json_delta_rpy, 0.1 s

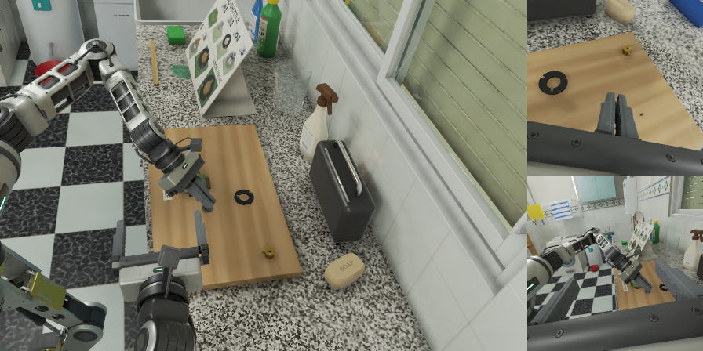R 417 -106 1227, -11 99 -7, 99 11 8, 110. L 499 145 997, 66 -34 -67, -45 -89 -1, 4. Base. Camera 481 -556 1798, 14 70 -70, 99 -8 11

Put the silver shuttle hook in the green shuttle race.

{"left": {"position": {"x": -3.8, "y": 12.0, "z": 0.9}, "rotation": {"roll": 0.0, "pitch": 0.2, "yaw": -3.7}, "grip": 0.00}}
